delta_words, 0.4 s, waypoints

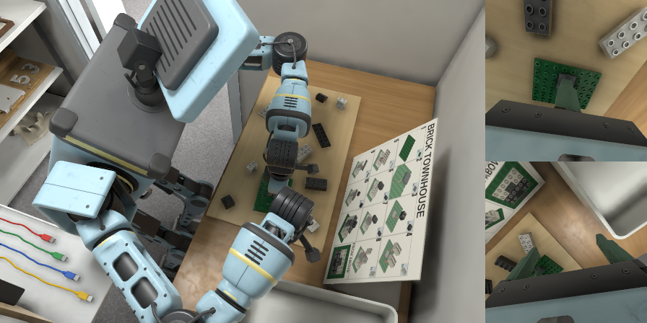R 68 862 295, -1 100 0, -71 -1 -71, 110. L 67 948 482, 0 100 0, -25 0 -97, 0. Base. Camera 986, -4 85 53, 100 4 0

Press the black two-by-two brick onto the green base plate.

R up 1 tipaway 0 L up 4 away 1 tipaway 0 open 1 B500500500
